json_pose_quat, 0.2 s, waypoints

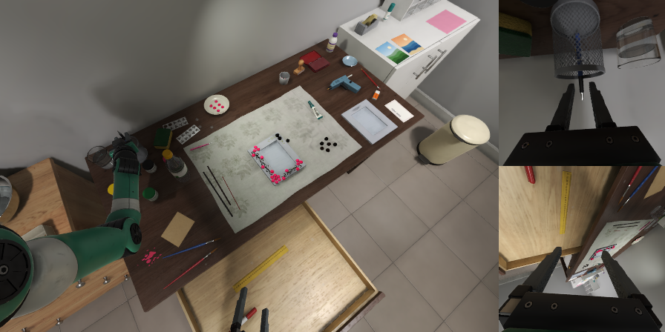R 188 -39 237, 54 46 -70, -15 88 46, 80. L 113 699 218, 6 89 -45, -100 6 0, 28. Base. Camera 237 48 921, 25 33 -91, 80 -61 0
{"right": {"position": [0.188, -0.039, 0.237], "rotation": [0.292, 0.000, 0.923, 0.250], "gripper": 0.080}, "left": {"position": [0.113, 0.699, 0.218], "rotation": [0.381, -0.584, 0.622, 0.357], "gripper": 0.028}, "base": [0.000, 0.000, 0.000]}

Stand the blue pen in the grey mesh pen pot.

{"left": {"position": [0.113, 0.690, 0.228]}}
